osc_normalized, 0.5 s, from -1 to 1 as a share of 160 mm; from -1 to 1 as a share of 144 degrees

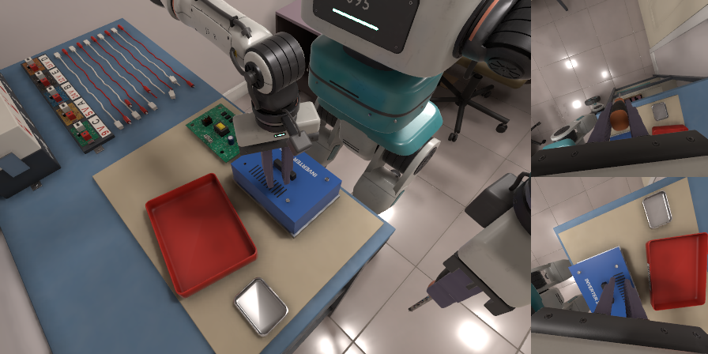R 388 50 122, -1 -1 -100, 87 -50 0, 21. L 406 362 253, 0 0 -100, 98 -18 0, 29. Base. Camera 615 302 614, -35 -45 -82, -74 67 -5

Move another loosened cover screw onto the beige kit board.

[0.032, 0.187, -0.070, 0.002, -0.001, -0.202, 0.68, 0.000, 0.000, 0.000, 0.000, 0.000, 0.000, 1.00, 0.000, 0.000, 0.000]
